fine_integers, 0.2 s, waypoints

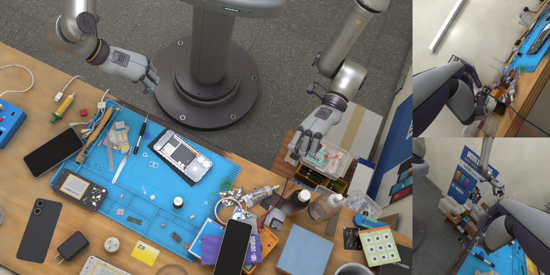R 549 -79 152, -7 16 -99, -6 98 16, 19, tips 16 33 136, 24 69 138, 6 70 138, -13 70 134. L 620 385 113, 71 6 -70, -63 49 -60, 3, tips 17 -33 113, 25 -69 114, 6 -36 98, -11 -30 88. Camera 1059 178 1154, -37 -4 -93, -28 96 7
54904,-7894,15226,1076,-30679,-2480,1936,1649,3339,13649,2404,6894,13769,550,6957,13808,-1346,6989,13410,61969,38545,11264,-12288,20508,-4433,346,1719,-3267,11277,2475,-6925,11421,550,-3600,9796,-1087,-3046,8804

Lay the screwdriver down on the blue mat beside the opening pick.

done
